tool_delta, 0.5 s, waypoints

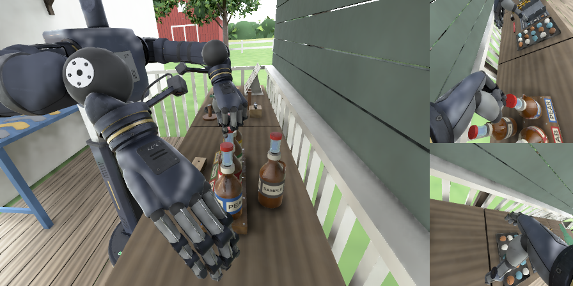R -51 236 192, 0 100 0, 76 0 -65, 96, tips 15 -26 115, 21 120 115, 4 120 116, -13 121 113, -28 116 93. L 16 244 498, 0 100 -1, -31 0 95, 0, tips 23 -45 81, 17 -48 125, 6 -44 75, -10 -40 67, -23 -38 61. Base. Camera 583, -3 48 88, 100 6 0

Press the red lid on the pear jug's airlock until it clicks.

R500500500t500500500m500500500r500500500l500501499 L497501505527508501500t497501499i500500500m500500499r500500499l501500498 B500500500
